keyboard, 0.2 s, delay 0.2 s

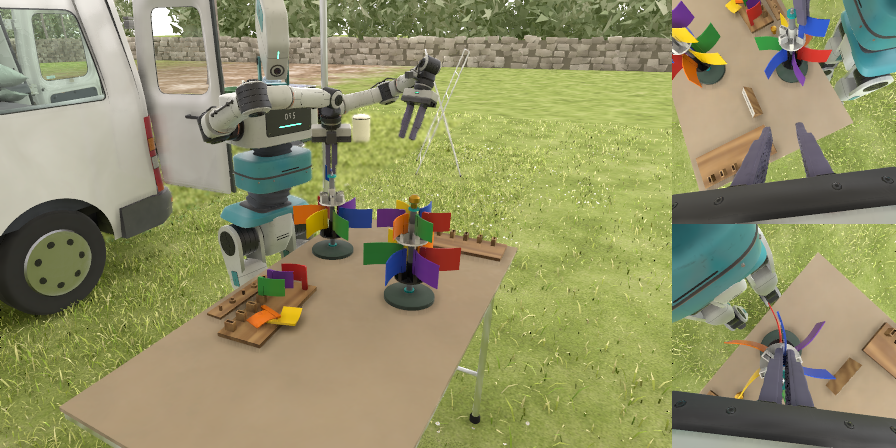R -20 463 1606, -1 99 17, 100 0 4, 5. L 256 368 1746, -31 91 -28, -68 -1 73, 38. Base. Camera 1527, 0 38 93, 100 1 0

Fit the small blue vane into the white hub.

R> f5 x5
